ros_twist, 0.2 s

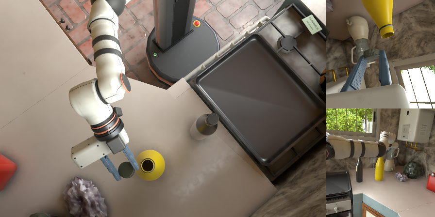R 469 -636 339, 78 -12 -61, 16 99 1, 39. Camera 510 -570 1030, -15 12 -98, 62 78 0

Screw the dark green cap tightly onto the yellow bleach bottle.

twist: {linear: {x: 0.028, y: 0.096, z: 0.029}, angular: {x: -0.07, y: -0.27, z: 0.76}}
gripper: {position: 0.029}
